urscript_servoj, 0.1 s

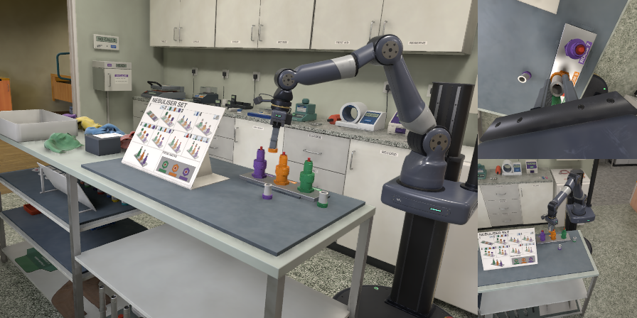R joints 44 41 63 -1 70 13, 463 -390 165, 6 -9 -99, -83 -55 0, 23. Torso joints 499. Base. Camera 1486 324 421, -74 -63 -25, -66 75 6
servoj([0.7613, 0.7215, 1.0936, -0.0208, 1.2189, 0.2310])
rq_move(202)
set_torso([0.499])
set_base([0.000, 0.000, 0.0000])

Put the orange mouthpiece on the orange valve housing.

servoj([0.7521, 0.6392, 1.2050, -0.0203, 1.1992, 0.2295])
rq_move(229)
